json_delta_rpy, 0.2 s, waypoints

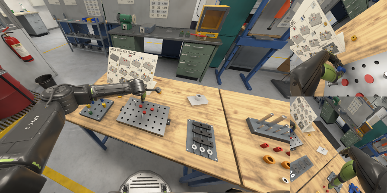R 310 -471 476, 0 0 -100, 100 0 0, 96, tips 15 -12 123, 21 106 124, 4 106 125, -13 107 122, -28 104 102. L 565 4 63, -1 1 -100, -100 8 1, 11, tips 15 -33 124, 24 -59 125, 5 -59 125, -10 -43 56, -22 -42 51. Base. Head -1 46. Camera 103 -4 571, 69 -1 -72, -2 -100 0

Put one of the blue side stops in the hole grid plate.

{"right": {"position": {"x": 0.0, "y": -0.1, "z": 0.0}, "rotation": {"roll": -0.1, "pitch": -0.1, "yaw": 0.0}}, "left": {"position": {"x": 0.0, "y": 0.0, "z": -5.1}, "grip": 0.00, "thumb": {"thumb_x": 1.1, "thumb_y": -17.0, "thumb_z": -6.0}, "index": {"index_x": -2.2, "index_y": 10.0, "index_z": -4.0}, "middle": {"middle_x": 0.7, "middle_y": 7.8, "middle_z": -3.3}, "ring": {"ring_x": -0.1, "ring_y": -0.2, "ring_z": -0.1}, "little": {"little_x": 0.6, "little_y": 0.8, "little_z": 0.7}}, "base": {"forward": -0.1, "left": 0.0, "turn_left": 0.0}}
